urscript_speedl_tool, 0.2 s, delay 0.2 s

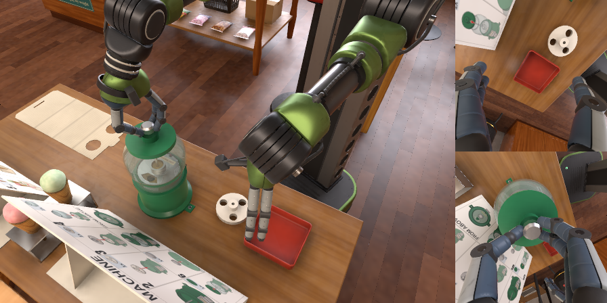R -171 461 482, 14 98 11, 80 -17 57, 18, tips 0 -18 144, 12 18 146, -12 16 146. L 59 537 347, -5 100 -4, 8 4 100, 126, tips 0 75 145, 12 -74 147, -12 -74 147. Base. Camera 1502, 0 75 67, 100 0 0

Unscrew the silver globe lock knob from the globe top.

speedl(in_tool([0.000, 0.000, 0.000, 0.00, 0.00, 0.00]), a=5) # right
rq_move(249) # right
set_thumb([0.000, 0.000, 0.000]) # right
set_index([0.000, 0.000, 0.000]) # right
set_middle([0.000, 0.000, 0.000]) # right
speedl(in_tool([0.000, 0.000, 0.000, 0.00, 0.00, 0.00]), a=5) # left
rq_move(0) # left
set_thumb([0.000, 0.000, 0.000]) # left
set_index([0.000, 0.000, 0.000]) # left
set_middle([0.000, 0.000, 0.000]) # left
set_base([0.000, 0.000, 0.00])
